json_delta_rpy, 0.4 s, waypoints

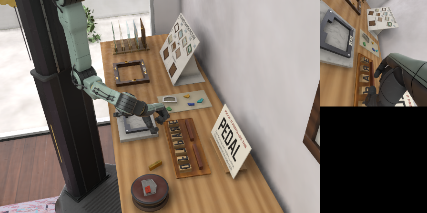R 445 93 959, 38 16 -91, -27 96 5, 15, tips 23 32 128, 23 81 130, 8 52 90, -13 48 80. Base. Camera 1246 -785 1979, -54 59 -60, 76 65 -4

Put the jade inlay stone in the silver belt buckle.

{"arm": {"position": {"x": -52.5, "y": 84.4, "z": -4.4}, "rotation": {"roll": -1.7, "pitch": 2.4, "yaw": 16.5}, "grip": 0.14, "thumb": {"thumb_x": -0.1, "thumb_y": 0.0, "thumb_z": 0.0}, "index": {"index_x": 0.0, "index_y": 0.1, "index_z": -0.1}, "middle": {"middle_x": 0.0, "middle_y": -0.1, "middle_z": 0.0}, "ring": {"ring_x": 0.0, "ring_y": -0.1, "ring_z": -0.5}}, "base": {"forward": 0.2, "left": 0.0, "turn_left": 0.0}}
